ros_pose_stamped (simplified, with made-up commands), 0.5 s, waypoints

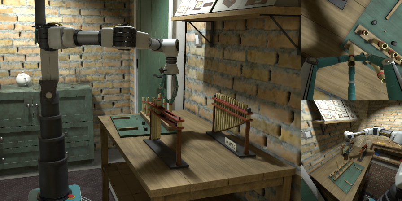R 629 -210 974, 0 0 -100, -7 100 0, 12, tips 0 -13 198, 10 6 199, -11 6 199. Base. Camera 66 -1854 1333, 26 94 -20, 96 -26 1
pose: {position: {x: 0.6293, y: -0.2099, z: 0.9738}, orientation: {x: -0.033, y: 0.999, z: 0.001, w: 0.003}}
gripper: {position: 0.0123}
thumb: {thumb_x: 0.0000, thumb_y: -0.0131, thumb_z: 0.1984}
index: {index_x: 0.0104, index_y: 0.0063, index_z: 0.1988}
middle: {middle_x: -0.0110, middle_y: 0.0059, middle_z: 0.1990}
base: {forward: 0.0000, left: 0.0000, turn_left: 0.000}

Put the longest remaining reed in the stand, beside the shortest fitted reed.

pose: {position: {x: 0.6147, y: -0.2334, z: 1.0474}, orientation: {x: -0.032, y: 0.999, z: -0.001, w: 0.012}}
gripper: {position: 0.0000}
thumb: {thumb_x: 0.0000, thumb_y: -0.0027, thumb_z: 0.1949}
index: {index_x: -0.0045, index_y: -0.0023, index_z: 0.1926}
middle: {middle_x: 0.0040, middle_y: -0.0023, middle_z: 0.1929}
